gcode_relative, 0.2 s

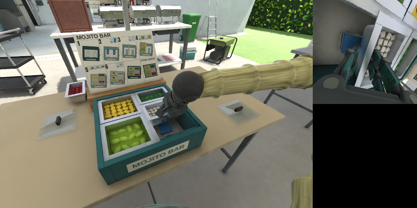R 534 -112 89, 45 13 -89, 85 23 46, 30. Base. Head -8 39. Camera 135 -13 483, 77 -11 -63, -14 -99 0

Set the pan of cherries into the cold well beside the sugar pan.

G91 G1 X-0.6 Y0.4 Z2.0
